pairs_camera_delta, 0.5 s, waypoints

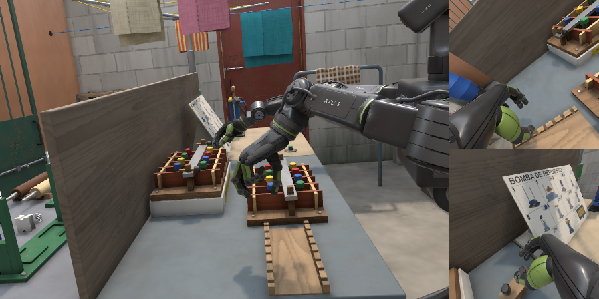R -27 -25 1551, -57 81 -11, -43 -18 89, 30, tips 15 25 125, 24 69 126, 6 69 126, -10 40 66, -21 39 59. L 79 89 805, 10 97 24, 99 -8 -10, 44, tips 15 -17 125, 24 -77 126, 6 -76 125, -10 -40 66, -21 -40 59. Base. Camera 436, -9 -97 -24

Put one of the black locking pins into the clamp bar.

R: position x=+3 y=+31 z=+6 rotation rx=+0.5 ry=+0.0 rz=+0.0 grip=+1 thumb thumb_x=+0 thumb_y=+0 thumb_z=+0 middle middle_x=-1 middle_y=+0 middle_z=-1 ring ring_x=+0 ring_y=+0 ring_z=+0 little little_x=+0 little_y=+0 little_z=+0 | L: position x=+0 y=+0 z=+0 grip=+1 thumb thumb_x=+0 thumb_y=+0 thumb_z=+0 middle middle_x=+0 middle_y=+0 middle_z=+0 ring ring_x=+0 ring_y=+0 ring_z=+0 little little_x=+0 little_y=+0 little_z=+0
